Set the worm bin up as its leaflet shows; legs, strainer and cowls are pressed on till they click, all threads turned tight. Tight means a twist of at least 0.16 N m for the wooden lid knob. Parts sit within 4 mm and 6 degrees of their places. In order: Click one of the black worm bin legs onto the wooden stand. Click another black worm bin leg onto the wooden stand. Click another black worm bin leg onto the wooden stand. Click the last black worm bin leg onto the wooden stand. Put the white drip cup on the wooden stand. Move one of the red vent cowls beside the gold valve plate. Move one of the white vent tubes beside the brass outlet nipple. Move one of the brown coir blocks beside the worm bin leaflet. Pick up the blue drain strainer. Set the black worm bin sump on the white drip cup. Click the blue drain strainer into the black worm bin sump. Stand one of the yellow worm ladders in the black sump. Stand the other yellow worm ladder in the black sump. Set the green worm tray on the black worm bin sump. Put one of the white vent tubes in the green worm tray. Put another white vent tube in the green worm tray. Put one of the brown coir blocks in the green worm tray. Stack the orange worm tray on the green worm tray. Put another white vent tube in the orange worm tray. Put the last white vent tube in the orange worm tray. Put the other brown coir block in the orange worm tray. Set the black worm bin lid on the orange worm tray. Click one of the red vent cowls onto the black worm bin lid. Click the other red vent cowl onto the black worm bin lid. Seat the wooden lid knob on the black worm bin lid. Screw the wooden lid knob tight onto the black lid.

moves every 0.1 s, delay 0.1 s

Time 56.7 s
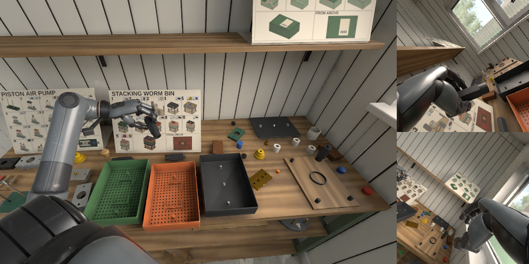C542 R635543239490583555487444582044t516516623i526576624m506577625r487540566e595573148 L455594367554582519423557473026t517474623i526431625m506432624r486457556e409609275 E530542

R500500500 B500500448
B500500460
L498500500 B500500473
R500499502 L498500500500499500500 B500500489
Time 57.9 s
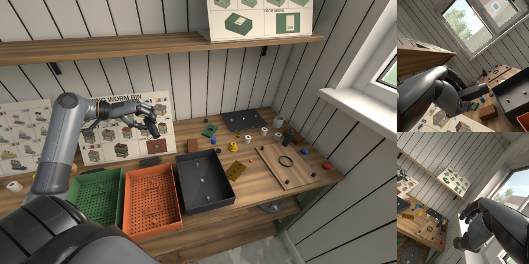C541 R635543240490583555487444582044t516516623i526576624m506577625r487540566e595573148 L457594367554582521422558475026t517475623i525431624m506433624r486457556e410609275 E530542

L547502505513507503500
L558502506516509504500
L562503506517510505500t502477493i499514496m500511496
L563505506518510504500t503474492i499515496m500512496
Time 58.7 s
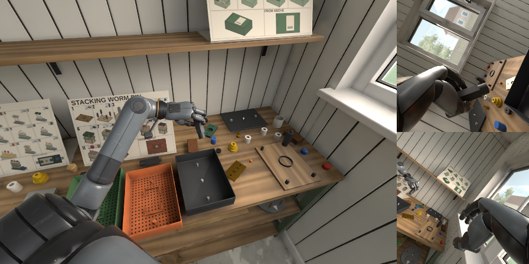C542 R635543240490583555487444582044t516516623i526576624m506577625r487540566e595573148 L507599373553573543415548524025t516474623i525431624m506433624r486457556e424613291 E530542

L561513506518510503500
L559514506517510503500
L560516506517510503500
L560518506517510503500
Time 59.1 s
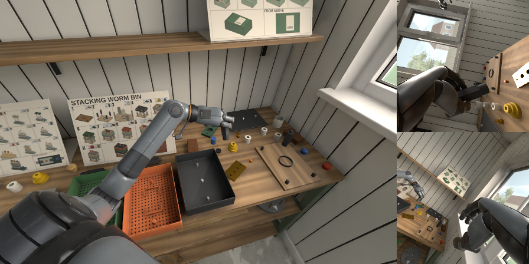C542 R635543240490583555487444582044t516516623i526576624m506577625r487540566e595573148 L533605376558563552419535547025t516474623i525431624m506433624r486457556e436612300 E530542

L559519507517510503500
L558520507517510503500
L558521506517510503500
L556522506516510503500
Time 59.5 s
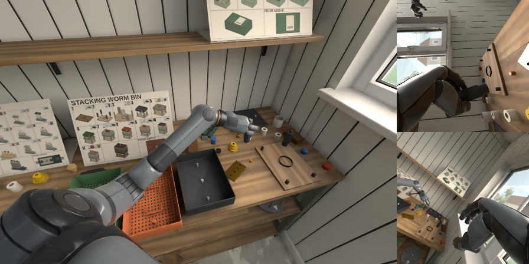C542 R635543240490583555487444582044t516516623i526576624m506577625r487540566e595573148 L559614379563552557427517566025t516474623i525431624m506433624r486457556e451610308 E530542

L551524505515509502500
L543526505512507502500
L529524503508505501500
L517520502505503501500
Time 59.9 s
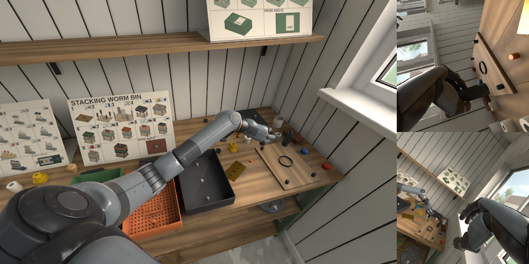C542 R635543240490583555487444582044t516516623i526576624m506577625r487540566e595573148 L577624381569543558435502576025t516474623i525431624m506433624r486457556e466605313 E530542

L507512501
hold
L499500500500500500500t504475492i499516495m500512495
Lt503481495i499513496m500509496
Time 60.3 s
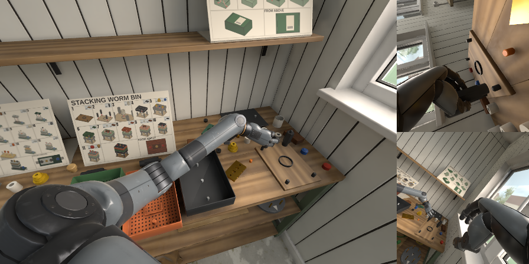C542 R635543240490583555487444582044t516516623i526576624m506577625r487540566e595573148 L579627382569543558435501576026t517474623i525431624m506433624r486457556e468605313 E530542

L499501501i499513497
L498505505499500500500
L496508508m500509497
L497507506499500500500
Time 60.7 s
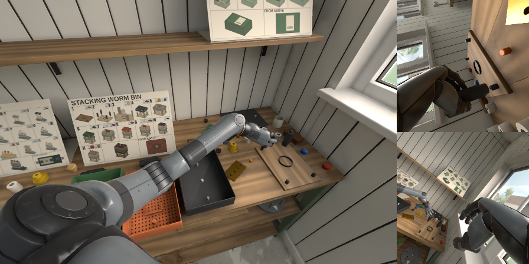C542 R635543240490583555487444582044t516516623i526576624m506577625r487540566e595573148 L578629384569543558435501576026t517475623i525432625m506433624r486457556e469604313 E530542

L499504502
L500503500
L500503499
hold
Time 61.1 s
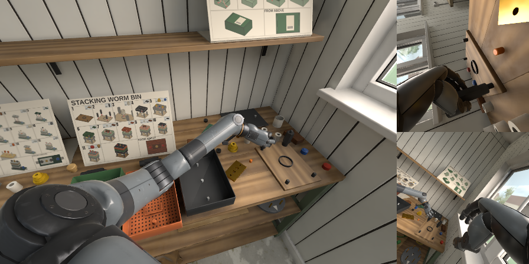C541 R635543240490583555487444582044t516516623i526576624m506577625r487540566e595573148 L578630384569543558435501576026t517475623i525431625m506433624r486457556e469604313 E530542

L500501500
hold
hold
hold
L500502500
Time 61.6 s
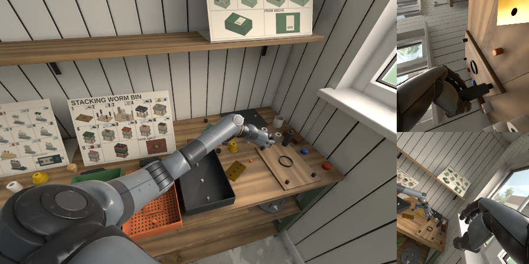C542 R635543240490583555487444582044t516516623i526576624m506577625r487540566e595573148 L578631384569543558435501576026t517475623i525431625m506433624r486457556e469604313 E530542

L500504500
L499506500
L499506500
L500506500
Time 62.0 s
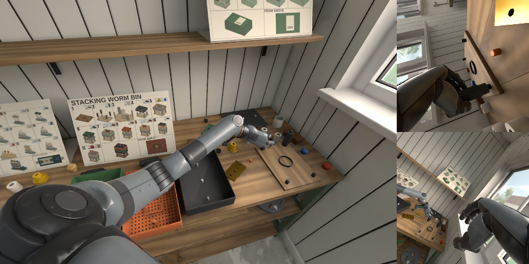C542 R635543240490583555487444582044t516516623i526576624m506577625r487540566e595573148 L578633384569543558435502576026t517475623i525431625m506433624r486457556e470605313 E530542

L500505500
L500505500
L500506500
L500507500t503479494i499514496m500510496
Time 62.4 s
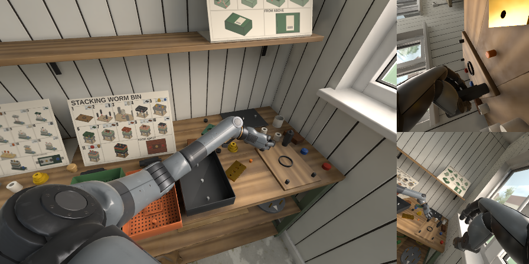C541 R635543240490583555487444582044t516516623i526576624m506577625r487540566e595573148 L578635384569543558435502576026t517475623i525431625m506433624r486457556e470605312 E530542

L499509500t504474492i499516495m500512495
L499511500t505471490i499517494m500513494
L499513501
L499515501499500501500m500513495
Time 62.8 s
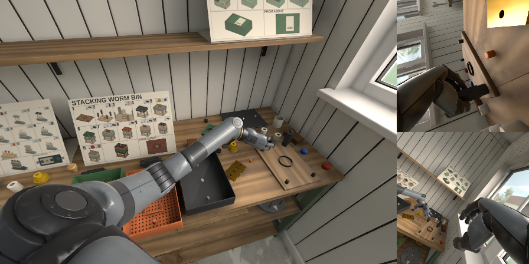C541 R635543240490583556487444582044t516516623i526576624m506577625r487540566e595573149 L579635384570542558435502576025t515474623i525432624m506433624r486457556e471605313 E530542

L499516501
L499518501t505470490i499515496
L499520501
L499522501
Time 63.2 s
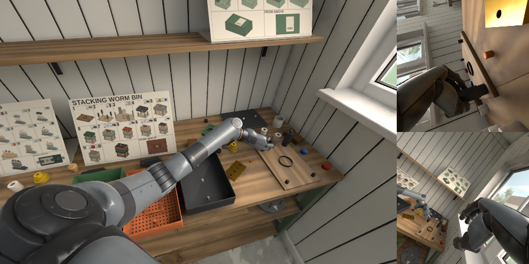C541 R635543240490582556487443581044t516516623i526576624m506577625r487540566e596573149 L579636385570541558435502576025t513474623i525432624m506433624r486457556e472605313 E530542

L502503503500500500500
hold
hold
hold
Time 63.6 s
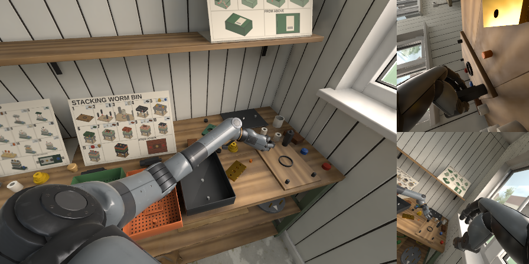C542 R635543240490583555487444582044t516516623i526576624m506577625r487540566e595573148 L579636384570541558435503576024t512474623i525432624m506433624r486457556e471605312 E530542

Lt507471490
hold
Lt506473491i499514496m500512495
Lt503486497i499507499m500506498
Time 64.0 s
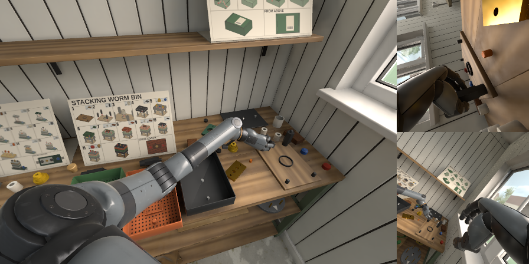C541 R635543240490583555487444582044t516516623i526576624m506577625r487540566e595573149 L579636384570541558436502576024t512474623i525432624m506433624r486457556e472605312 E530542

L500502501t501500500i500500501m500500501
L500501501t500501500i500499500m500499500
Lt500501500i500499500m500499500
L501492501t500501500i500498499m500498499
L500478500t500503500i500497500m500497500
L499460500500500500500t502508500i501492500m500493500r500501504
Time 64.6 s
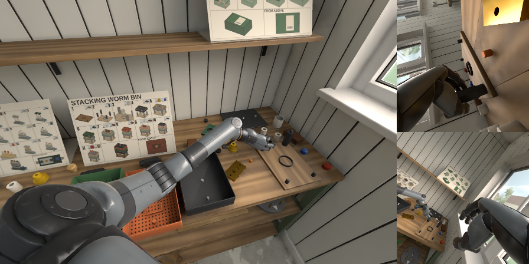C542 R635543240490583555487444582044t516516623i526576624m506577625r487540566e595573148 L579634384570541558435503576030t512476623i526429624m506430624r486457556e470605312 E530542

L498446500499500501500t504507500i501493500r500501505
L491444501496498501500i500497500m500495500r500501505
L480451503492495503500m500498500r500501505
L466467506488492504500t501500500r500501505
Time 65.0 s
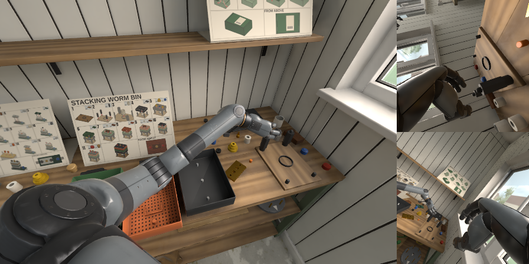C541 R635543240490583555487444582044t516516623i526576624m506577625r487540566e595573148 L576612385568545558433505575044t516483623i526423624m506423625r487459562e465601317 E530542

L454482507483490505500
L445494507480488507500
L440498506479486508500r500500501
L439502504479485508500
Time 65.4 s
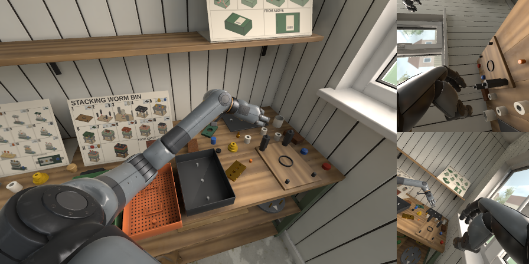C542 R635543240490583555487444582044t516516623i526576624m506577625r487540566e595573148 L555605387554565554422515560044t516483623i526423625m506423625r487460566e451601317 E530542

L439503502480484508500
L439503501481483508500
L439504499482483508500
L439505498483483508500
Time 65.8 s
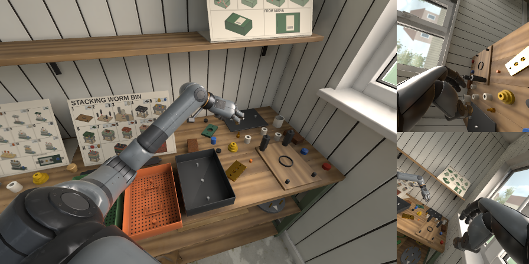C542 R635543240490583555487444582044t516516623i526576624m506577625r487540566e595573148 L528607387533584543408519534044t516483623i526423625m506423625r487460567e436601314 E530542

L439505496483482508500
L439506495483481508500e471498485
L439506493484480508500e473498484
L439507492485480508500
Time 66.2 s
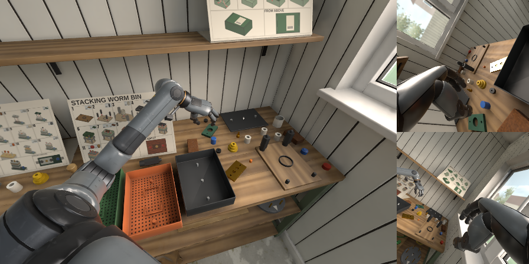C542 R635543240490583555487444582044t516516623i526576624m506577625r487540566e595573148 L501609385513595528401513503044t516483623i526423625m506423625r487460567e424600308 E530542

L439508491486479509500
L439509490487478509500
L439509488488478508500
L440510487489477509500
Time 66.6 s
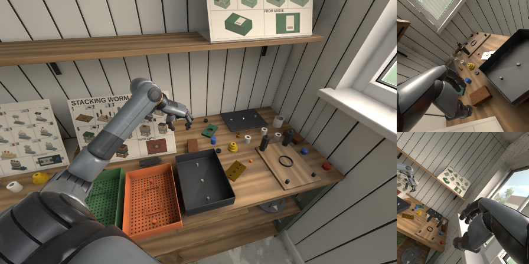C542 R635543240490583555487444582044t516516623i526576624m506577625r487540566e595573148 L475612380496599510404499470044t516483623i526423625m506423625r487460567e412598299 E530542

L440510486489476509500
L440511485490475509500
L441512484491474509500e484500474
L440513482493473510500e486501472
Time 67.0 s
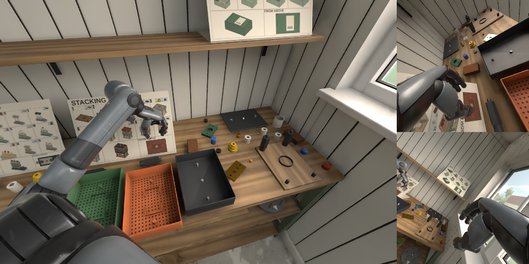C542 R635543240490583555487444582044t516516623i526576624m506577625r487540566e595573148 L449616373483598492422481440044t516483623i526423625m506423625r487460567e403597288 E530542

R500500500 L441514481494472511500
L442515481495471511500
L443516480497470511500
L445517479499470511500
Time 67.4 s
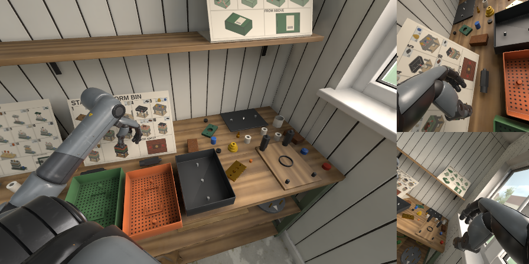C542 R635543240490583555487444582044t516516623i526576624m506577625r487540566e595573148 L423621365476594475458467415044t516483623i526423625m506423625r487460567e398597275 E530542

L448517479501470512500
L453518480503471512500
L459518482504474511500
L468519485504479509500
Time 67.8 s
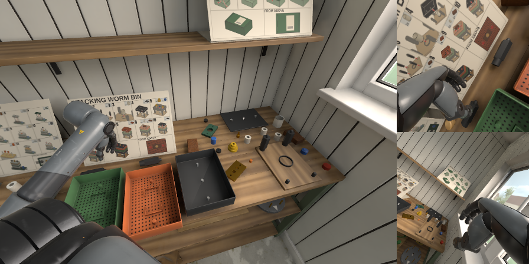C541 R635543240490583555487444582044t516516623i526576624m506577625r487540566e595573148 L402628356474591467503467406044t516483623i526423625m506423625r487460567e397598263 E530542

L477520489503485507500
L486515493502491504500
L494507497
hold
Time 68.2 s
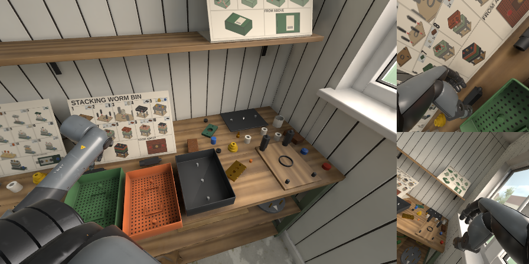C542 R635543240490583555487444582044t516516623i526576624m506577625r487540566e595573148 L394634352474590466524473407044t516483623i526423625m506423625r487460567e398600258 E530542

hold
L498514502
L496528504
L496529504
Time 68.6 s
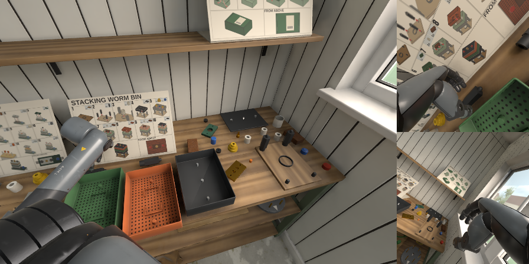C541 R635543240490583555487444582044t516516623i526576624m506577625r487540566e595573149 L393638353473590466524472407044t516483623i526423625m506423625r487460567e399601258 E530542

L498522502
L500515500
L500508499
L500503500
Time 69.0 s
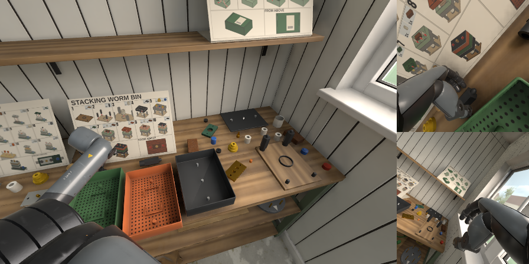C542 R635543240490583555487444582044t516516623i526576624m506577625r487540566e595573148 L392647353473590466524472407043t516483623i526423624m506423625r487460567e400602258 E530542

L500503500
L500503500499500500500
Li500499500m500499500
Lt501497500i500502500m500503500
Lt501495500i500504500m500505500
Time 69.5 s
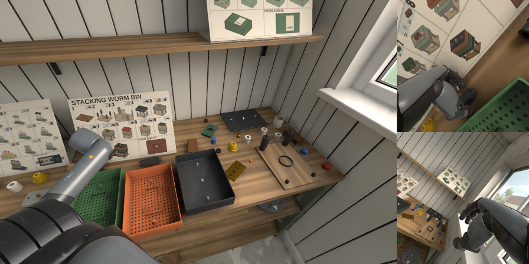C541 R635543240490583555487444582044t516516623i526576624m506577625r487540566e595573149 L392647354473590467524473407042t516483623i526424624m506424625r487460567e400602258 E530542

L500503499m500505500
Lt500496500i500504500m500505500
Li500504500m500505500
Lt500497500m500505500
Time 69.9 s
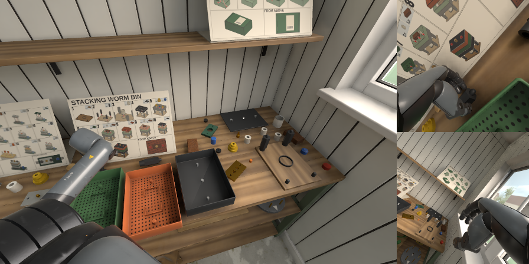C541 R635543240490583555487444582044t516516623i526576624m506577625r487540566e595573148 L392647354473590467524473407031t517478623i526430624m506431625r487460567e400602258 E530542

Lt500502500i500503500m500505500
Li500503500m500505500
Li500503501m500499500
Li500503501m500498500
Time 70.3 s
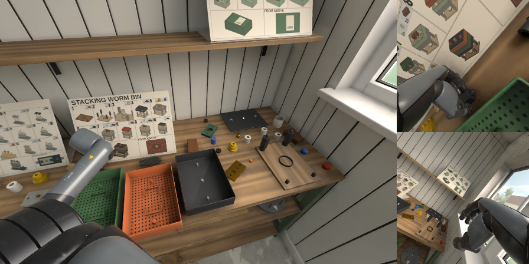C542 R635543240490583555487444582044t516516623i526576624m506577625r487540566e595573148 L392647353473590466524472407029t517480623i525434625m506434625r487460567e400602258 E530542

Li500504500
Li499506500
Li499506500
Lt501488498i500505498m500506498r500500499
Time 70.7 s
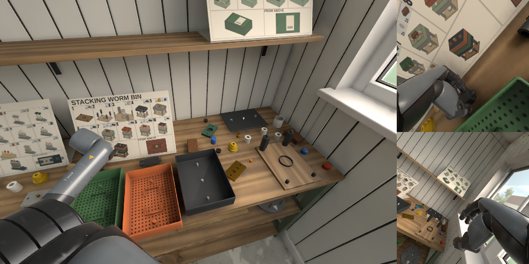C542 R635543240490583555487444582044t516516623i526576624m506577625r487540566e595573148 L392647353473590466524472407029t516481623i525438625m506433625r487460567e400602258 E530542

Lt502475494i499508496m500511496r500500497
Lt504466490i499513494m500514494
Lt504470491i499515494r500500497
Lt504470491i499517494m500513495r500500497
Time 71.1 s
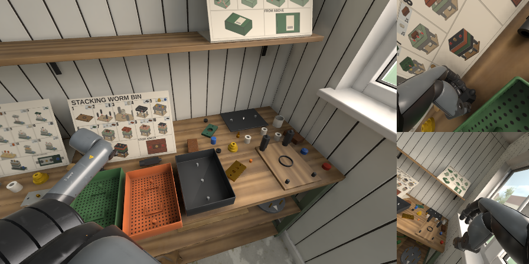C541 R635543240490583555487444582044t516516623i526576624m506577625r487540566e595573148 L392647353473590466524472407023t516476623i525437625m506437623r487460563e400602258 E530542

L500501500r500500497
Lr500500497
hold
Lt504470490m500512495r500499497
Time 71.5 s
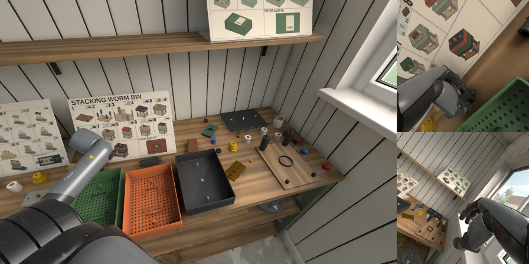C541 R635543240490583555487444582044t516516623i526576624m506577625r487540566e595573148 L392647353473590466524472407023t516477623i525437625m506437623r487459560e400602258 E530542

hold
hold
L500487501i499518494r500499499
L502472501
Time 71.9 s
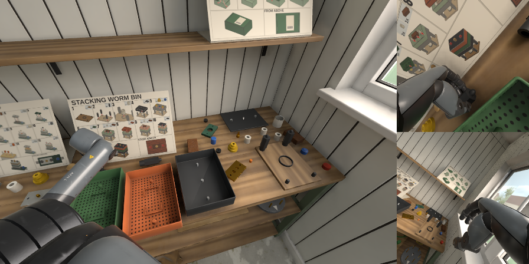C542 R635543240490583555487444582044t516516623i526576624m506577625r487540566e595573148 L392645353473590466524472407023t516476623i525437625m506437624r487458557e400602258 E530542

L511459505500501498500
L522454508500502496500
L537463514500502493500e501498525
L550479518499502490500e506503530
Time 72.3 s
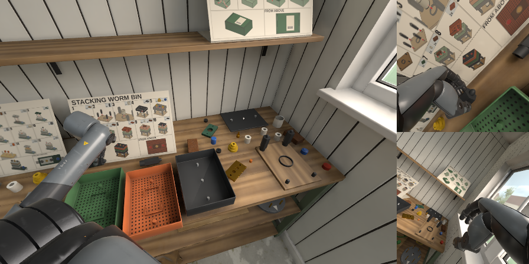C541 R635543240490583555487444582044t516516623i526576624m506577625r487540566e595573149 L402629357478592467521471407023t516476623i525437625m506437624r487458557e399601265 E530542

L556487520499503489500
L557490519500503489500
L557491518500503488500
L557492517500503488500
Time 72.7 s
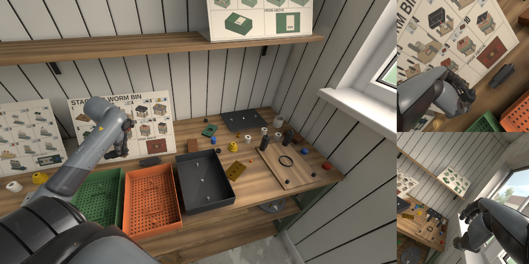C542 R635543240490583555487444582044t516516623i526576624m506577625r487540566e595573148 L427624364492594467512468406023t516476623i525437625m506437624r487458557e405604278 E530542

L557492517500503489500
L558493517500503489500
L557494515500503488500
L558494513500503488500
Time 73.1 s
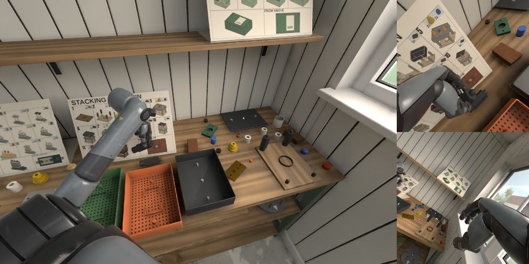C542 R635543240490583555487444582044t516516623i526576624m506577625r487540566e595573148 L452622371506594466502466406023t516476623i525437625m506437624r487458557e415607291 E530542

L558493511500503488500
L559493510500503488500
L559494509500503488500
L559495508500503487500
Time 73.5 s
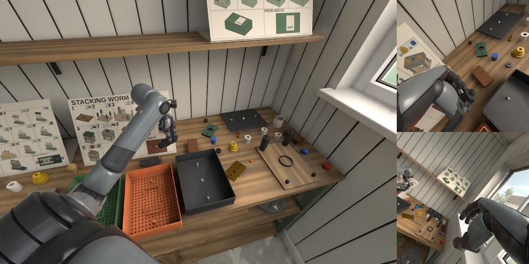C542 R635543240490583555487444582044t516516623i526576624m506577625r487540566e595573148 L478619376521591465492466406023t516476623i525437625m506437624r487458557e427609300 E530542

L558495506500503487500
L559494504500503488500
L559495502500503488500
L559495500501503487500
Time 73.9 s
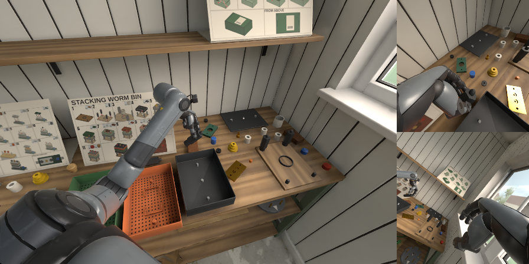C542 R635543240490583555487444582044t516516623i526576624m506577625r487540566e595573148 L504617378535586463481468407023t516476623i525437625m506437624r487458557e440610305 E530542

L559496497501503487500
L558497495500503488500
L558497494500502488500
L559497492500502487500
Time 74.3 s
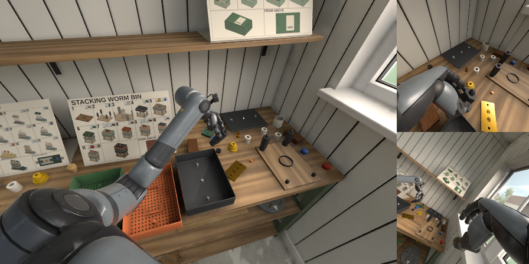C542 R635543240490583555487444582044t516516623i526576624m506577625r487540566e595573148 L531615376549578461471472408023t516476623i525437625m506437624r487458557e453612306 E530542

L559497490500503487500
L558498488500503487500
L558498486500502487500
L558499485500502488500e524500495
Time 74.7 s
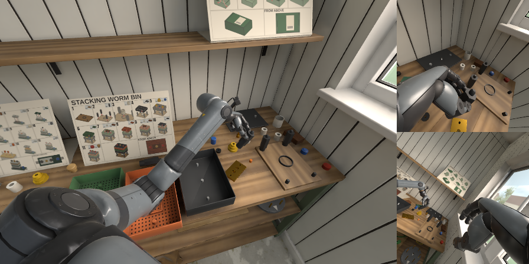C542 R635543240490583555487444582044t516516623i526576624m506577625r487540566e595573148 L557614371560568458462478410023t516476623i525437625m506437624r487458557e466612304 E530542

L558498483500503488500e516496501
L557500482500503487500e510493506
L555500482500502487500e512493505
L555500481500502488500e515492505
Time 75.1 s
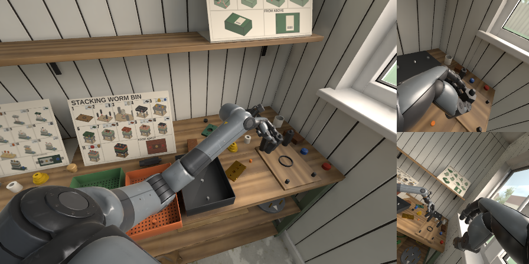C542 R635543240490583555487444582044t516516623i526576624m506577625r487540566e595573148 L582613363569556454454485412023t516476623i525437625m506438624r487458557e472610306 E530542

L556501478499502488500e515488510
L556502478500502488500e517485511
L554504479500502488500e521482510
L551508479500502488500e524479510
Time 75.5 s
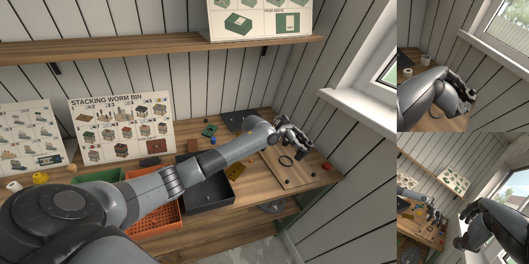C542 R635543240490583555487444582044t516516623i526576624m506577625r487540566e595573148 L607613353576543451448493415023t516476623i525437625m506438624r487458557e481603311 E530542

L541520484499502490500e524480507
L527530491499501494500e523487500
L514530496500500497500e517493496
L505525499e511496496
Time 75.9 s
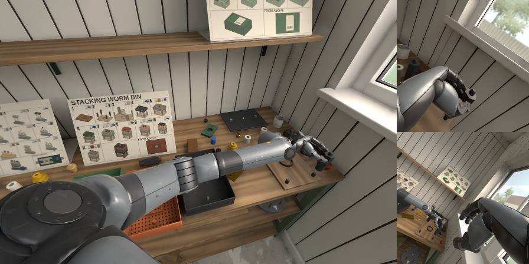C542 R635543240490583555487444582044t516516623i526576624m506577625r487540566e595573148 L620623348578534448446498416023t516476623i525437625m506437624r487458557e490596312 E530542

L501515501500499499500e505498498
Le502500499
Lt505470490m500511496r500499499
hold
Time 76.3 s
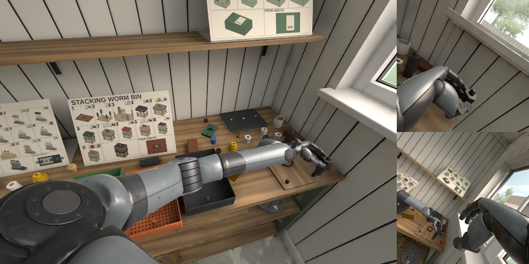C542 R635543240490583555487444582044t516516623i526576624m506577625r487540566e595573148 L621626348579533449446498416023t517476623i525437625m506438624r486457556e492596311 E530542

L500501500501500501500
L500504502501500502500
L500506504502500503500
L500505503
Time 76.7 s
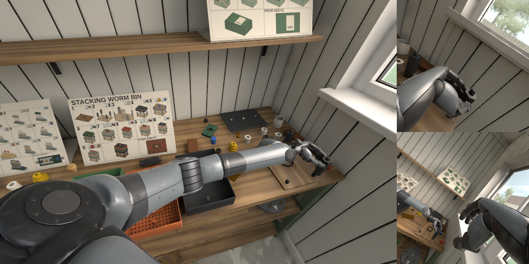C542 R635543240490583555487444582044t516516623i526576624m506577625r487540566e595573148 L621628349578537450446498416022t517476623i525437625m506438624r486457556e493595311 E530542

L500504501
L500504501
L500503501
L500502500
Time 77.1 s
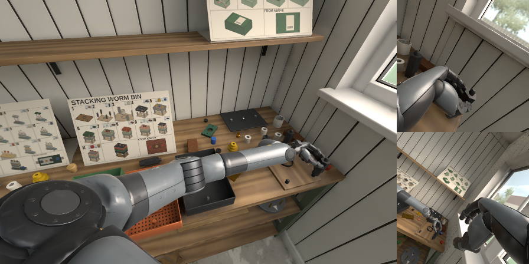C542 R635543240490583555487444582044t516516623i526576624m506577625r487540566e595573148 L621630349578537450446498416023t517476623i525437625m506438624r486457556e494594311 E530542

hold
hold
hold
L499501500
L499503500
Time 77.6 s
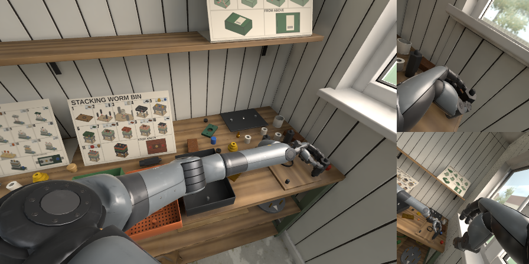C542 R635543240490583555487444582044t516516623i526576624m506577625r487540566e595573148 L621630349578537450446498416023t517476623i525437625m506438624r486457556e494594311 E530542

L500505500
L500506499
L500506499
L500506500
